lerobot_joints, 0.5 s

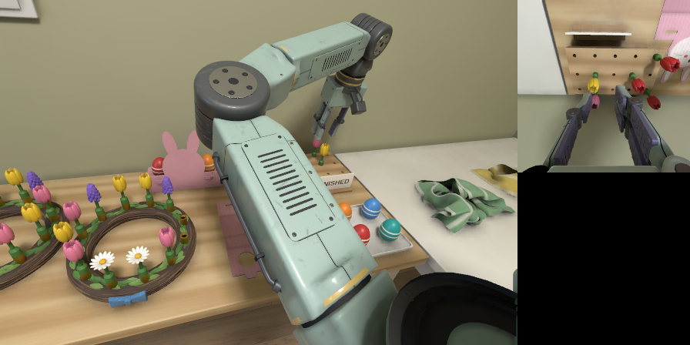R joints 13 110 82 85 84 93 115, 566 -497 150, 21 -14 -97, 56 83 0, 36. Torso joints 553. Camera 311 132 455, 49 -66 -58, -77 -64 8
{"j1.pos": 12.9, "j2.pos": 109.8, "j3.pos": 81.8, "j4.pos": 84.7, "j5.pos": 84.3, "j6.pos": 93.5, "j7.pos": 114.7, "grip.pos": 30, "t1.pos": 552.5}

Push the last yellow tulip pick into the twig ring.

{"j1.pos": 16.6, "j2.pos": 108.3, "j3.pos": 84.5, "j4.pos": 81.5, "j5.pos": 86.4, "j6.pos": 91.7, "j7.pos": 115.0, "grip.pos": 30, "t1.pos": 552.6}
